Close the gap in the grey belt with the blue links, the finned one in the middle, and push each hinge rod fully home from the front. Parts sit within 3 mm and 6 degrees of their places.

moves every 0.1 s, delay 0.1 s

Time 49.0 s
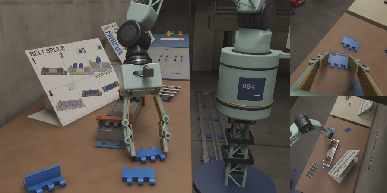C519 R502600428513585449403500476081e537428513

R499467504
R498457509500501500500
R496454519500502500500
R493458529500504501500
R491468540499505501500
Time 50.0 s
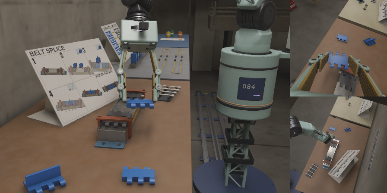C519 R495570458502584445401496490081e545401539

R488499553501507500500
R488501554502507499500
R488505554502507499500
R488507553502507499500
R488512553502507498500
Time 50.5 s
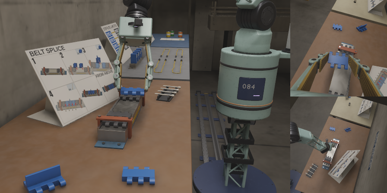C519 R488570486495584445400496503081e542395556

R489516551502506497500
R489522546502506498500
R491525539503505498500
R495524524503504499500
R498521511
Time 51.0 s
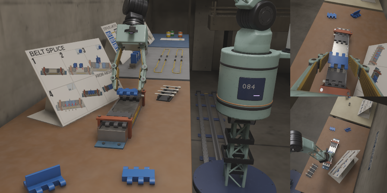C519 R483580510493584447401500514081e532398568

R500512503
hold
R500500501
hold
hold
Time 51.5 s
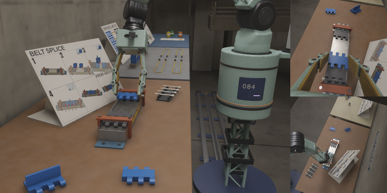C519 R483584511492585449401499515081e529401568

hold
R500501500
R501504499
R501505499
R501506500500501500500
R501505500
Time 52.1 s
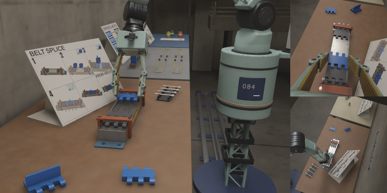C519 R483585511492585449401500515081e528402568

R500506500
R500506500
R500506500
R500506500
R500504500
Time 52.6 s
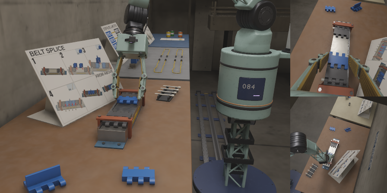C519 R483588511492585449401500515081e526404567

hold
hold
R500501500
R500501500500500500516
hold
hold
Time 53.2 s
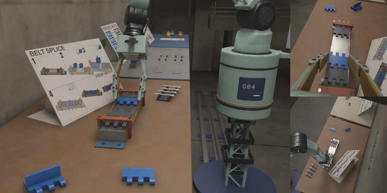C519 R483589511492585449401500515081e525405567

R500500500
hold
hold
hold
R500491500
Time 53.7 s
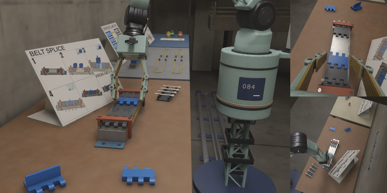C519 R483589511492585449401500515097e525405567

R500480499
R501469492
R502465481500499500503
R505475465500498500503
R506487452499498501500
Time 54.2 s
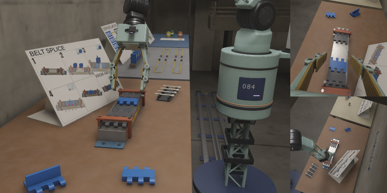C519 R484576506492585448401499515097e534397567

R506498444499498501500
R507500444498497501500
R507501443
R507503444498498500500
R508504443498498500500
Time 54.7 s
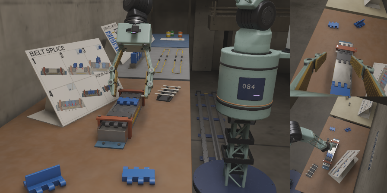C519 R487575477493585448401499511100e540398551

R506505444498498501504
R506507444498498501500
R507507444498498500505
R507509445498498500500
R506511445498498500500
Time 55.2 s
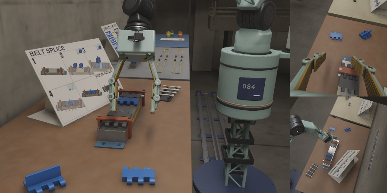C519 R491579448496585447400500507105e543406533

R506512445498498500500
R506512445
R506513447498499501503
R506512451498498501500
R504511462
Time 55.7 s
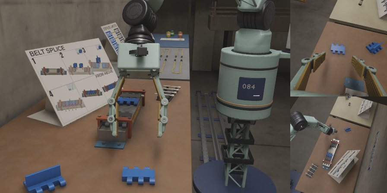C519 R495585420498585447400500503108e545417516

R502507474
R500502487
hold
R500500500499500500500
hold
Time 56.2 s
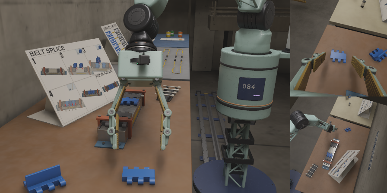C519 R496588411498584446400500503108e546423509

hold
R499506496
R499514491
R499523485
R499526483
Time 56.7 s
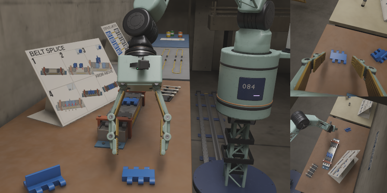C519 R495592408499585447400500502108e545425507

R499522486
R499516490
R500506495
hold
hold
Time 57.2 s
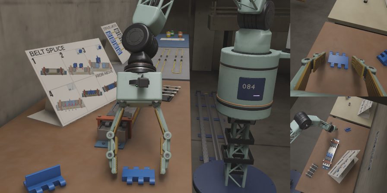C519 R495600403499584447400500502108e543435501

hold
R500501500499500500464
hold
R499500500
hold
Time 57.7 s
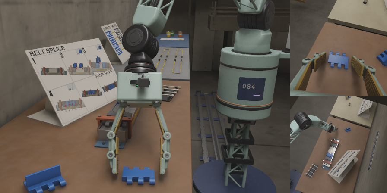C519 R495600403499584446400500502099e543435501

hold
hold
R500499500
R500492500
R500482500
R500468504
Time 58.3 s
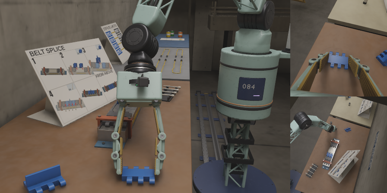C519 R495599403499584445400500502081e543434502

R499460509501500500500
R497458520501501500500
R494464531500501500500
R492475541500501500500
R491485548500501499500
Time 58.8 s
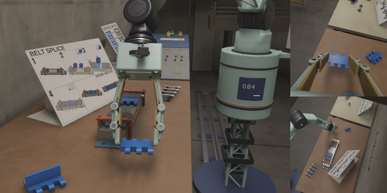C519 R494580410496584445400499504081e548418511

R490492551500502499500
R490494552501502499500
R491497553501502499500
R491499552502502500500
R490500552502502500500
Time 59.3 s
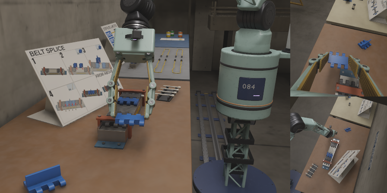C519 R489574436494583444400499508081e545408528

R491500552502502499500
R491502553
R490504553501502499500
R490506552502502499500
R491508551502502499500
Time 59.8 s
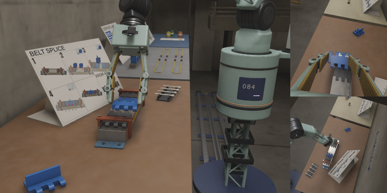C519 R483574464492583445401498512081e540402543

R491513547502502498500
R492518541
R495520526502501499500
R498518512
R500511503
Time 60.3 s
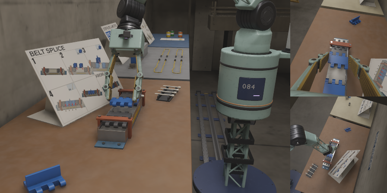C519 R479581485492583445401500515081e532404554

R500504501
hold
R500500500
hold
R501502500
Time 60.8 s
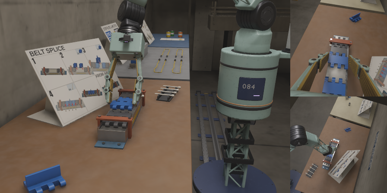C519 R479584486492584447401500515081e531405553

R501504500
R501506500
R500506500
R500505501
R500505500
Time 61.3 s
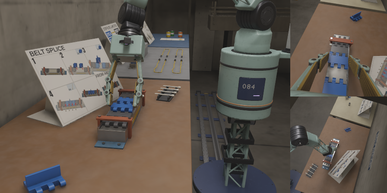C519 R480586486492584447401500515081e529407552

R500506500
R500506500
R500504500
hold
hold
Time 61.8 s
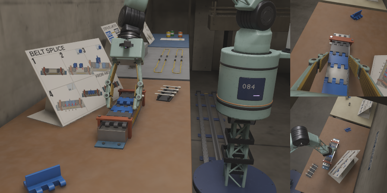C519 R480589486492584447401500515081e528409552

R500500500500500500516
hold
hold
hold
hold
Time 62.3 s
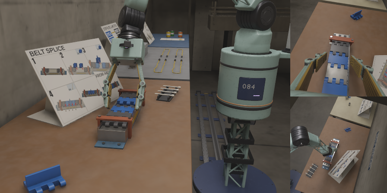C519 R480589486492584447401500515097e528409552

hold
R500490500
R499479499500500500497
R497469491500502500500
R493469480501504501489
R487481465502507502500
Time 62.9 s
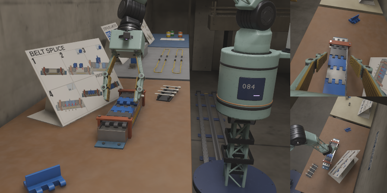C519 R478580484490584447402500517091e532404553

R483496453502510503491
R480507446501512503500
R480506445500513503492
R480504447500513504500
R479505446500513504491
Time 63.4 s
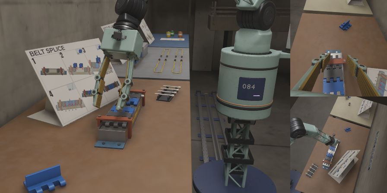C519 R469579459479585452406496535069e539406538

R479505445499514504500
R478504445498515503491
R478503445497515503500
R476502444497515503491
R475502443496516502500
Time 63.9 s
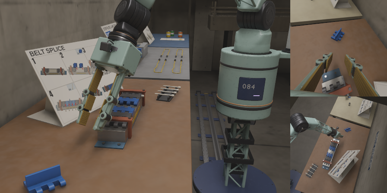C519 R460583432465584458418494557048e542417519

R473500442496516502492
R472499442495515501500
R475500446495514501497
R479499458496511501500
R484498470496508502500
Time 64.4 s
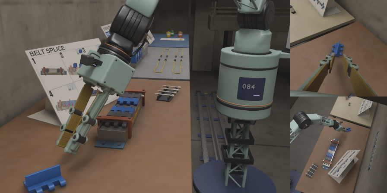C519 R450586406455582464436499577032e544433501

R489497484497504502500
hold
hold
hold
hold
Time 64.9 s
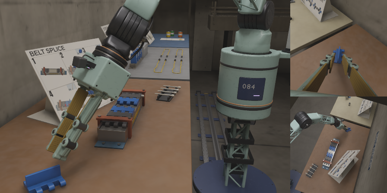C519 R447585400452580464440500580032e545438497

hold
R499500500
hold
R499500500
hold
hold
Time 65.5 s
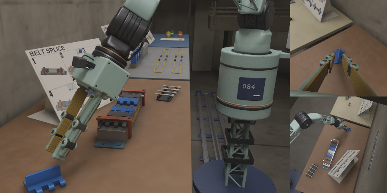C519 R447585400452580464440500580032e544438497

hold
R496506497
R491514494
R487522490
R485524489
R486520490
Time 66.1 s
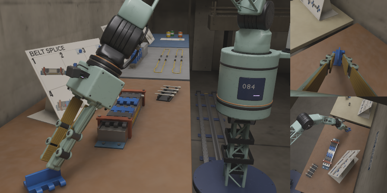C519 R443592398452580465440500580032e542444495

R489515493
R494505496
R498502498
hold
hold
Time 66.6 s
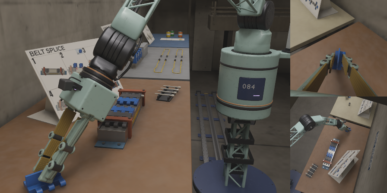C519 R439597395452580464440500580031e539453493

hold
hold
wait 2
R501499500
hold
R500500500
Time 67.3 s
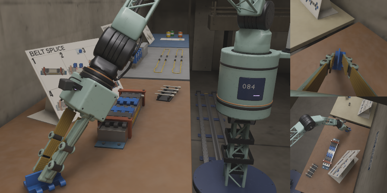C519 R440597395452580464440500580032e539452493

hold
R500501500500500500468
hold
hold
hold
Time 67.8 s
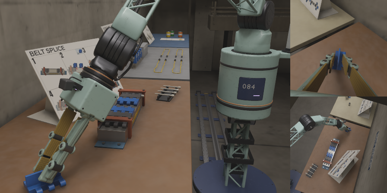C519 R440597395452580464440500580031e539452493

hold
hold
hold
hold
R500494500
R500485500
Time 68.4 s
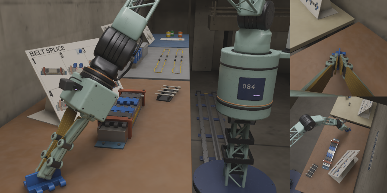C519 R440597395452580464440500580004e539452493

R501472503
R503461507500501499500
R507457515500504499500
R512461526501506499500
R515473534502508499500
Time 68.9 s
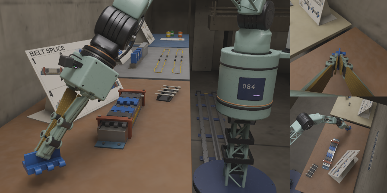C519 R441582398451579464442501581004e542441497

R516484539502509499500
R517492541502511499500
R519495543502511499500
R520496547503512499500
R521496551503512499500
